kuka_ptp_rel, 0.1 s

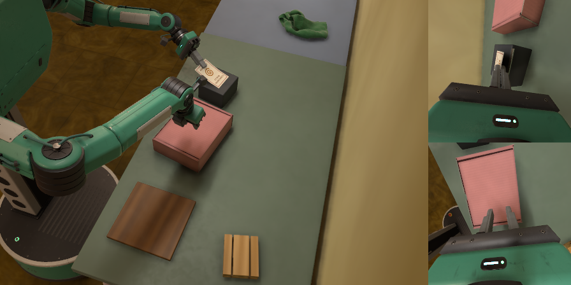R joints 89 10 -101 83 -88 59 -5, 607 117 161, 7 34 -94, 98 -20 0, 29. L joints -18 42 18 110 86 -43 52, 536 442 108, 80 -45 -41, -41 9 -91, 0. Torso joints 697. Base. Camera 886 -640 1113, -15 59 -79, 95 31 4

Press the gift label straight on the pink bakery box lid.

L: PTP_REL {A1 0.06, A2 0.83, A3 0.66, A4 1.07, A5 -0.43, A6 -0.48, A7 1.94}
L: GRIP(3.7)
